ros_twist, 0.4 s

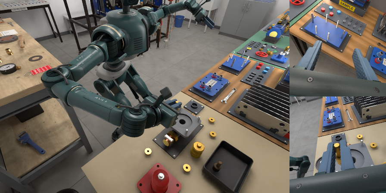R 448 -388 982, 34 88 -33, 93 -36 0, 11. L 464 381 1047, 84 0 -55, 0 -100 -1, 60. Base. Camera 503 -777 1354, -31 67 -67, 90 43 1

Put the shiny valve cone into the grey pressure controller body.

right_twist: {linear: {x: 0.064, y: 0.054, z: -0.086}, angular: {x: 0.00, y: 0.00, z: 0.00}}
right_gripper: {position: 0.000}
left_twist: {linear: {x: 0.000, y: 0.000, z: 0.000}, angular: {x: 0.00, y: 0.00, z: 0.00}}
left_gripper: {position: 0.060}
cmd_vel: {linear: {x: 0.000, y: 0.000}, angular: {z: 0.000}}
